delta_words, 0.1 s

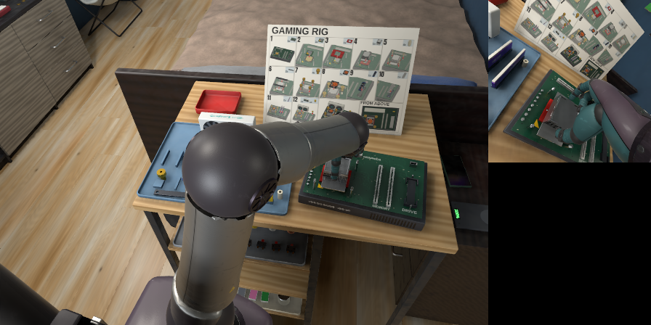R 174 666 595, 0 100 0, 33 0 94, 43, tips 15 7 124, 15 87 125, 6 44 73, -10 40 65, -21 39 58. Base. Camera 774, -6 73 68, 100 8 0

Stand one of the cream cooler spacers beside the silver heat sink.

R right 1 up 16 near 1 close 1t501500500m500500500r500500501l500500500 B500500500
